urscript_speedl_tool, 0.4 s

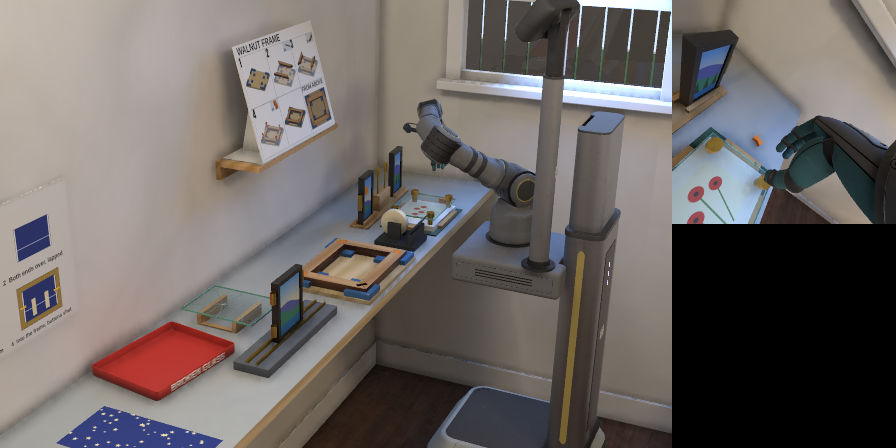R 316 951 2910, -5 100 -9, 53 10 84, 26, tips 12 20 104, 17 59 105, 4 59 105. Base. Camera 1102, 0 37 93, 100 0 0

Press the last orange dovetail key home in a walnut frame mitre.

speedl(in_tool([0.014, 0.134, 0.142, 0.01, 0.02, 0.28]), a=5)
rq_move(171)
set_thumb([0.000, 0.000, 0.000])
set_index([0.000, 0.000, 0.000])
set_middle([0.000, 0.000, 0.000])
set_base([0.000, 0.000, 0.000])
